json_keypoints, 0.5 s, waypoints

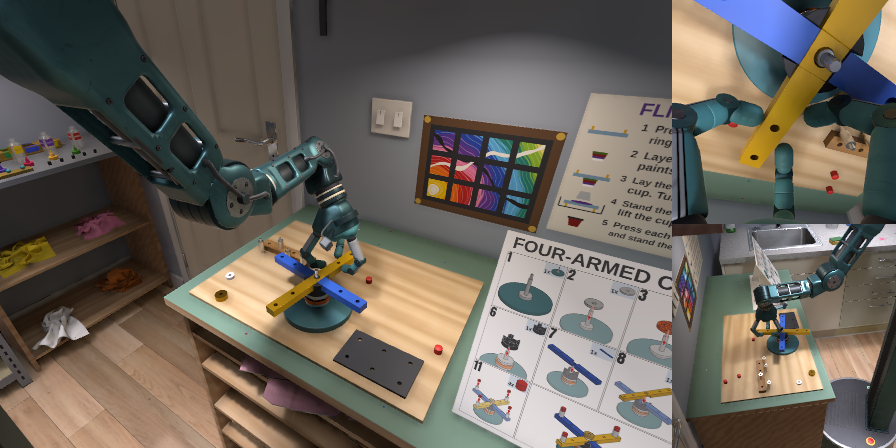R 483 147 79, -1 5 -100, -20 98 5, 40, tips 0 -29 137, 24 14 136, -24 14 136. Base. Camera 115 -361 547, 51 70 -50, 80 -59 -1
{"arm": {"points": [483.4, 141.7, 198.4, 488.5, 117.8, 77.1, 476.6, 176.8, 80.0], "thumb": [0.0, -28.9, 136.6], "index": [24.4, 14.1, 136.2], "middle": [-24.4, 14.1, 136.3]}, "base": [0.0, 0.0, 0.000]}

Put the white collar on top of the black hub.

{"arm": {"points": [481.8, 147.8, 214.4, 487.7, 117.4, 94.5, 475.5, 177.3, 94.3], "thumb": [0.0, -29.1, 136.6], "index": [24.5, 14.5, 136.4], "middle": [-24.8, 13.9, 136.4]}}
